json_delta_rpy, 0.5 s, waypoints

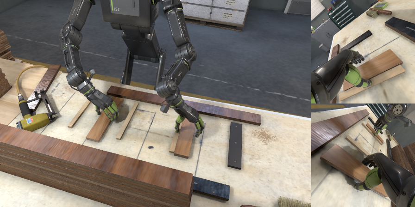R 558 66 16, 8 5 -100, 0 100 5, 74, tips 15 3 125, 21 92 126, 4 92 125, -12 92 122, -27 92 108. L 568 453 28, 13 4 -99, 1 -100 -4, 70, tips 15 -3 124, 21 -88 125, 4 -88 125, -12 -90 122, -28 -91 109. Camera 1214 495 785, -70 -20 -68, -28 96 0

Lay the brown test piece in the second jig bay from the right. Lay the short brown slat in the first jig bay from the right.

{"right": {"position": {"x": 1.0, "y": 0.2, "z": -0.2}, "rotation": {"roll": 0.0, "pitch": -0.1, "yaw": 0.0}, "thumb": {"thumb_x": 0.0, "thumb_y": -0.5, "thumb_z": 0.2}, "index": {"index_x": 0.0, "index_y": 0.2, "index_z": 0.0}, "middle": {"middle_x": 0.0, "middle_y": -0.2, "middle_z": 0.0}, "ring": {"ring_x": 0.0, "ring_y": -0.6, "ring_z": 0.0}, "little": {"little_x": 0.3, "little_y": 0.3, "little_z": -0.3}}, "left": {"position": {"x": -0.5, "y": 22.2, "z": -4.5}, "rotation": {"roll": 0.5, "pitch": 0.3, "yaw": 0.1}, "grip": 0.68, "thumb": {"thumb_x": 1.0, "thumb_y": -5.3, "thumb_z": 0.5}, "index": {"index_x": 0.0, "index_y": 0.2, "index_z": 0.0}, "middle": {"middle_x": 0.0, "middle_y": 0.2, "middle_z": 0.0}, "ring": {"ring_x": 0.0, "ring_y": 0.2, "ring_z": 0.0}}}
